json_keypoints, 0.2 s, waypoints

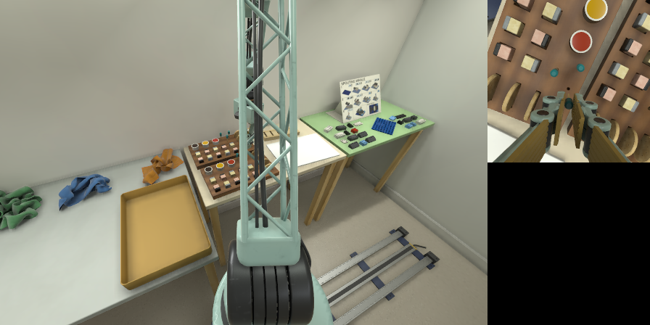R 343 -629 122, 4 -2 -100, 92 -38 4, 12. Base. Camera 15 134 738, 31 -68 -67, -91 -41 0
{"arm": {"points": [339.1, -625.6, 241.6, 328.5, -622.3, 121.0, 358.4, -634.7, 122.4]}, "base": [0.0, 0.0, 0.000]}

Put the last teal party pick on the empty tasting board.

{"arm": {"points": [341.3, -624.5, 233.6, 332.1, -619.2, 113.1, 360.4, -630.9, 114.3]}, "base": [-0.1, 0.0, 0.000]}
